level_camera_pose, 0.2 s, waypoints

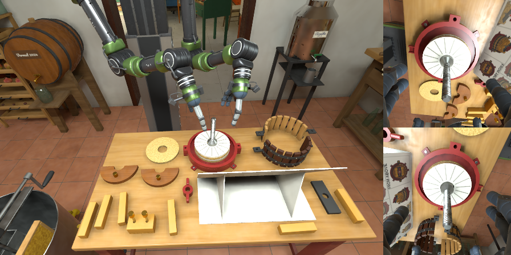R 10 491 582, 22 97 6, -30 1 95, 111, tips 0 -65 146, 12 63 147, -12 64 147. L 137 491 610, -23 97 -5, 12 -2 -99, 112, tips 0 65 145, 12 -64 147, -12 -63 147. Base. Camera 730, -2 68 73, 100 3 0
R503623396522597506470501595111t500500500i500500500m500500500 L534623402477597495512498401112t500500500i500500500m500500500 B500500500

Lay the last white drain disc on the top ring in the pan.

R501633395513599503470501595112 L535633403487599498512499401112t500500501
